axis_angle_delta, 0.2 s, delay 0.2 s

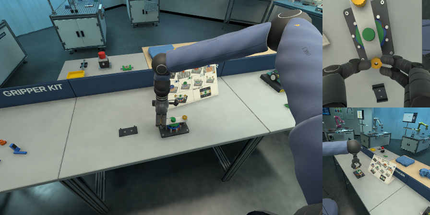R 704 -158 79, 1 0 -100, -95 30 -1, 19, tips 0 -23 159, 15 18 160, -15 19 160. Base. Head -13 44. Camera 138 -25 756, 70 -16 -70, -23 -97 0

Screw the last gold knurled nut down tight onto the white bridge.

position: -0.1 0.1 0.0; rotation: 0.00 0.01 -1.00 44.6; gripper: 0.4; thumb: 0.0 0.7 -0.3; index: 0.0 -0.6 -0.3; middle: 0.0 -0.6 -0.3
base: 0.0 0.0 0.0
